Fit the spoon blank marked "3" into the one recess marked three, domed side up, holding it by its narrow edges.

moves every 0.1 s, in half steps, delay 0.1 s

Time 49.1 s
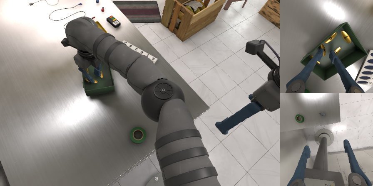C562 R575608293500600500581500559124e651555325 L466671355500600500553500585023e522593293

L477508487500456500500
L486510493
L495514497
L498514499
L500512500
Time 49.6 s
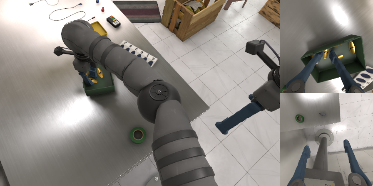C562 R575608293500600500581500559124e651555325 L464673353500600500529500596023e520594293

hold
hold
L500504500500500500496
hold
L500504500500500500494
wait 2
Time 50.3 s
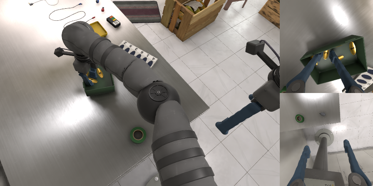C562 R575608293500600500581500559124e651555325 L463674353500600500529500596019e519594293

hold
hold
hold
R477504523512492508460 L500498500
R454508543520484516460 L502490501
R434510562529476525460 L504474501
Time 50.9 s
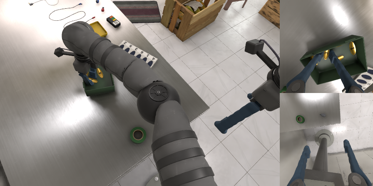C562 R573608294498600503579500561124e651555325 L463674353500600500529500596018e519594293

R429510565530474527500 L506452502
R428510567531474529464 L506428502
R428512567530474530500 L504410501500502500500
R428510567531474533500e512538511 L502410501500516500500
R428510567530474535500 L503422499500530500500
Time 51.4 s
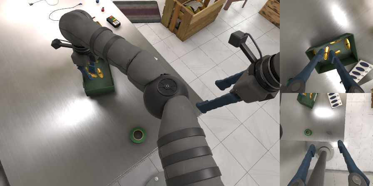C562 R558611308477595521567500574083e650556326 L464662353500600500529500596018e523589294

R428510567527474535500 L505434496498542499500
R426510566526476537500 L511440495498546499500
R427508564524476536500 L517440492498548499500
R427508564523474537500 L523442491500548500500
R427508564522474539500 L524442490500548500500
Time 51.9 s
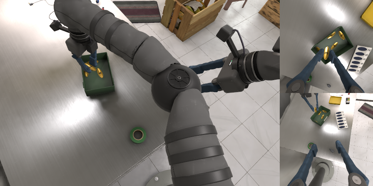C562 R543613321451581530553500585070e654567328 L466648353500600500556500583018e526579294

R429508565522474539500 L527444489500548500500
R430508564519474540500e525582505 L525444488498548499500
R427508564518474541500e521578502 L525444488497548501500
R428508563515474542500e517576500 L525444488498546499500
R428508563515474542500e509568497 L527444489500546500500
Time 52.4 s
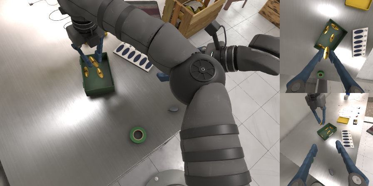C562 R528615334426561528535500594070e658582330 L472636350500600500581500558018e533570294

R428506560512474542500e499560497 L525444488500546500500
R429506555511474544500e489544498 L527444489500548500500
R425504546508476544500e474526499 L525444488497548501500
R422502536508476544500e457506500 L525444488497548501500
R415498522507476543500e437494501 L525442488498548499500
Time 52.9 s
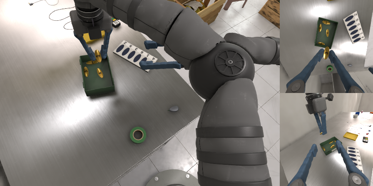C562 R512616346407534516518500598070e657592330 L477624348500600500596500527018e539561293

R412496513504474544500e417492497 L526446491498544499500
R408494503504474544500e402500491 L517462492500532500500
R407494498504476541500e389514485
R409494496501484530500
R412496498
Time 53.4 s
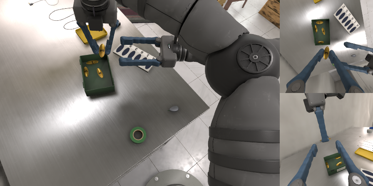C562 R494616347400505499499500600070e640591329 L481616346500600500600500503018e543554290

R422498498
R431498499
R447500500 L500500500
R460500499
R477500501
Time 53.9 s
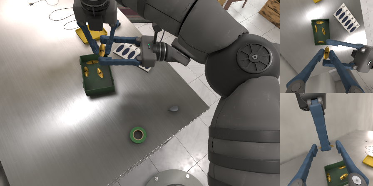C562 R479615347400500497497500600070e621592324 L481616346500600500600500503018e543553290

hold
R497500501
hold
hold
hold
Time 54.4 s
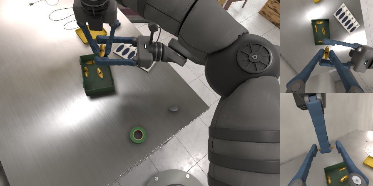C562 R477615346400500497497500600070e618592322 L481616346500600500600500503018e543553290

R500500500500500500494
R500502500500500500477
hold
hold
hold
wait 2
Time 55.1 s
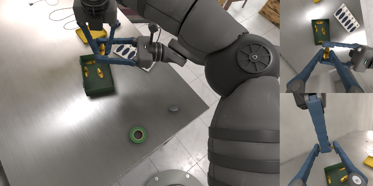C562 R477615346400500497497500600050e618592322 L481616346500600500600500503018e543553290

R502500501500500500496
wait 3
L500500500500500500511
hold
R500500500
hold
L500496500
L500482500
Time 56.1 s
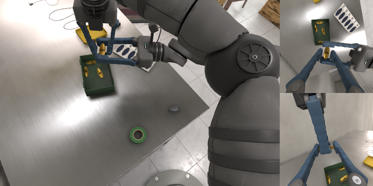C562 R477615347400500497497500600050e618592322 L481616346500600500600500503029e543553290

L500464500
L500444500
R500500500493500500500 L500432500
R500500500457500500500 L498438499
R500498500415500498500 L500452500
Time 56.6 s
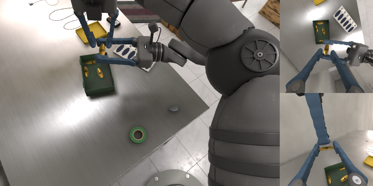C562 R477615346400500497497502600050e618592322 L481606346500600500600500503029e542550289

R500498500383500498500 L500472500
R500500500369500498500
R500500500366500498500
R500500500364500497500
R500500500366500498500
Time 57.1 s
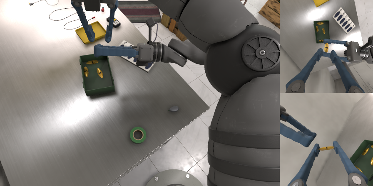C562 R477615346400500497498576564050e617589322 L481602346500600500600500503029e540547288

R500500500364500497500
R500500500364500497500
R500500500364498497500
R500500500366500498500
R500500500366500498500
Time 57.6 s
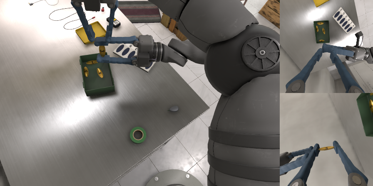C562 R477615346400500497501596472050e616586322 L481602346500600500600500503029e540547288

R500500500364500497500
R500500500364500497500 L500502500
R499500502364500497500 L500510500
R500500500371500497500 L500524500
R500500500407500498500 L500546500
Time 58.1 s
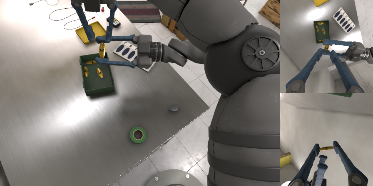C562 R477615346400500497503531405050e615584321 L481602346500600500600500503029e540548288

L500566500
L500570500e510524510
L500562500e508514506
L500540500
hold
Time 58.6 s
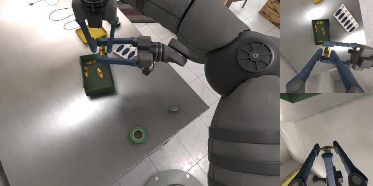C562 R477615346400500497503500400050e614583321 L481615346500600500600500503029e542552290

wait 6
L500500500500500500495
hold
hold
hold
hold
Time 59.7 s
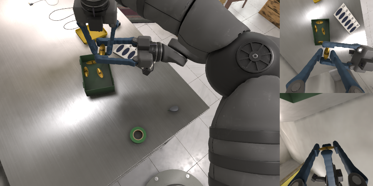C562 R477615346400500497503501400050e614583321 L481616346500600500600500503025e543552290

hold
L500500500500500500494
hold
L500500500500500500497
hold
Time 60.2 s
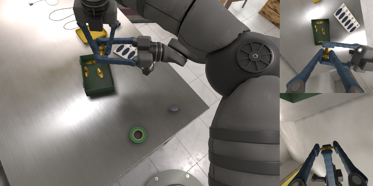C562 R477615346400500497503501400050e614583321 L481616346500600500600500503019e543552290

hold
L500500500500500500496
L500500500500500500508
hold
hold
hold
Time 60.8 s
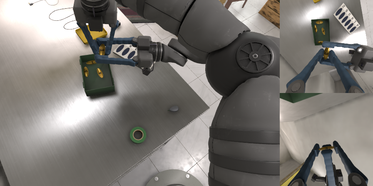C562 R477615346400500497503501400050e614583321 L481616346500600500600500503019e543552290

hold
hold
R500500500500500500518
hold
hold
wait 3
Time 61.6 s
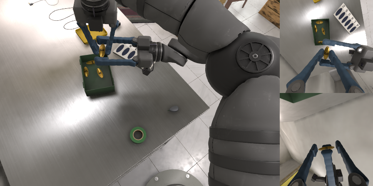C562 R477615346400500497503501400068e614583321 L481616346500600500600500503019e543552290

R513500502
R536500500
R570500504
R600498503e602480535
R621498503e621476536 L503504507498492499500
R634500502e630476530 L510512517498476496500
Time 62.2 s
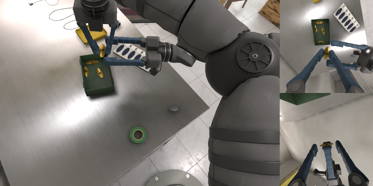C562 R486615347400500498502501400068e624582325 L481616346500600500600500503019e543552290

R640502501e632478522 L517520528498462496500
R641500502e629476513 L522524535498454496500
R640500501e626476506 L524526536498452496500
R640500501e623476497 L523526537499452494500
R615500501e599480493 L521526536499452494500
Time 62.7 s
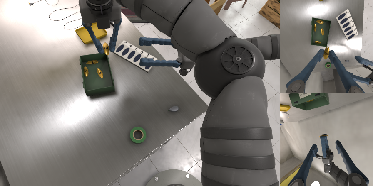C562 R514615348400500498502501400068e652577330 L484620352502600499596498527019e540558292

R572502501e559486494 L523526537502452494500
R530500499 L521526536501452496500
L523526537502452494500
L523526537502452494500
L523524537502450494500
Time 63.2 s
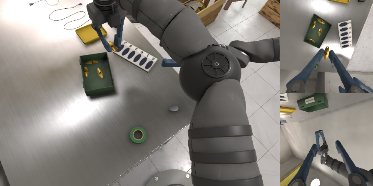C562 R529615348400500497503501400068e665575329 L489625359506600500581495559019e535564293

L523526537502450494500
L523524537502452494500
R500500500 L523526537503452495500
L520524538503452495500
L520526538503452495500
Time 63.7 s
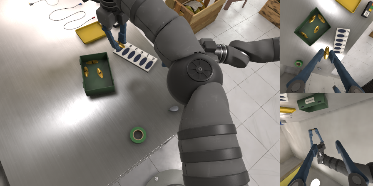C562 R529615348400500497503501400068e665575329 L494630367510599503555492583019e531570294

L522526539503452495500
L522526539503452495500
L523524537505450496500
L520524538505450496500
L522524539505452496500
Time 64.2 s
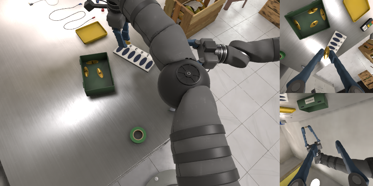C562 R529615348400500497503501400068e665575329 L498636375511599509523489597019e528575294

L522526539505452496500
L522526539505452496500
L522524539507452497500
L520526538507452497500
L517528536507450497500
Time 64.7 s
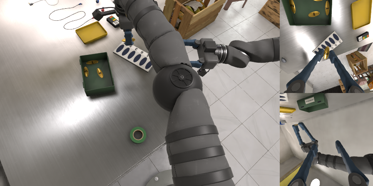C562 R529615348400500497503501400068e665575329 L503641383509598515488486598019e526579294

L515530532507450497500
L514534526506450499500
L511536522506452499500
L508538517507452500500
L505542513507452500500
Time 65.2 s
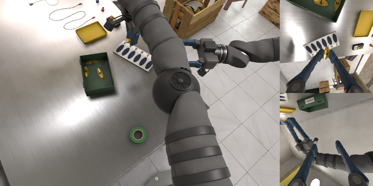C562 R529615348400500497503501400068e665575329 L506648389503598522454482587019e527583295

L502546508506452502500
L499546504506452502500
L499548502506452502500
L497550501506452502500
L498540499503460502500
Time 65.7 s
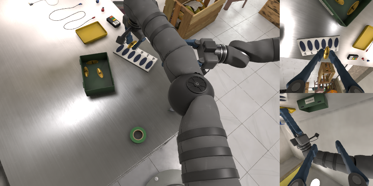C562 R529615348400500497503501400068e665575329 L506657391495596526427479565019e537589295

L500526500502474501500
hold
hold
hold
hold
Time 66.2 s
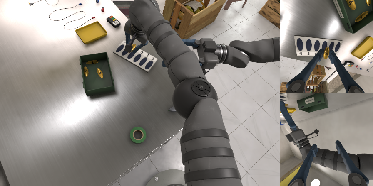C562 R529615348400500497503501400068e665575329 L506662391489596526416477550019e540592295

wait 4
Le504488501
Le503484502
L500504500e502482501
L500520500
L501538498500502500500
L500544500
L500540500
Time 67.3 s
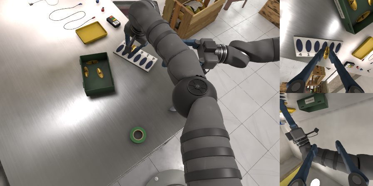C562 R529615348400500497503501400068e665575329 L506665391489596526417477550019e539591295

L502526501
L500518500
L500510500
hold
hold
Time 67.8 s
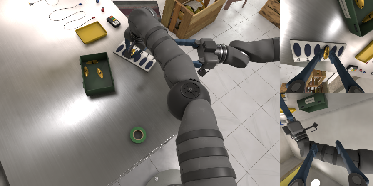C562 R529615348400500497503501400068e665575329 L506671391489596526417477551019e537594295

hold
L500500500500500500510
L500500500500500500505
hold
hold
L502500501
